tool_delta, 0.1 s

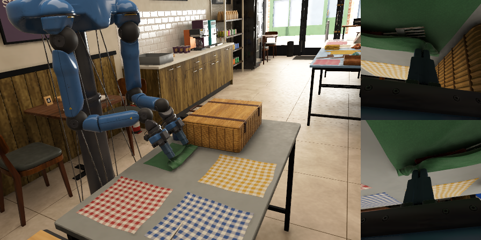R -90 601 1166, 48 83 -27, 50 0 87, 2. L -22 599 1304, 47 84 -27, 50 0 87, 2. Base. Camera 1451, -3 34 94, 100 7 0

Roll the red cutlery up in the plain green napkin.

R510500503500489500498 L508500502500488499498 B500500500
